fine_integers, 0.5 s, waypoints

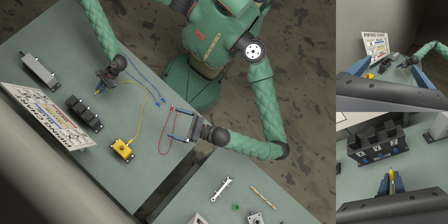R 738 -267 86, 66 -12 -74, -17 -98 1, 13. L 695 171 380, 36 -93 -7, -93 -36 -3, 110. Camera 1049 239 1634, -28 -9 -95, -62 77 11
73773,-26691,8648,28588,-2450,10965,1315,69514,17083,38049,15291,-10805,14544,11000

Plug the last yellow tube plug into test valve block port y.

78959,-24878,5957,29058,-933,11224,0,69550,17091,38018,15279,-10795,14546,11000
